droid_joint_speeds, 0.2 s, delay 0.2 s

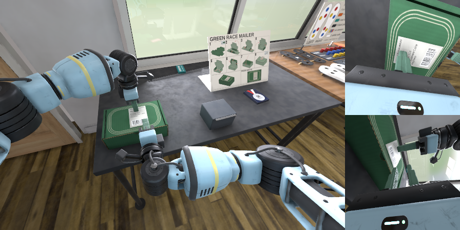R joints 87 7 -93 105 -22 -83 -3, 532 98 113, 95 26 -17, 16 5 99, 25. L joints 116 19 -92 59 89 -86 -35, 647 162 90, 0 -1 -100, -96 -28 0, 0. Torso joints 384. Base. Head 0 46. Camera 202 0 508, 70 0 -72, 0 -100 0

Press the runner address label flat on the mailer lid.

[0.16, 0.62, 0.12, 0.16, 0.18, 0.50, 0.05, 0.54, -0.01, 0.18, -0.01, 0.54, -0.02, 0.02, 0.36, 1.00, 0.003, 0.000, 0.000, 0.00, 0.00, 0.00]
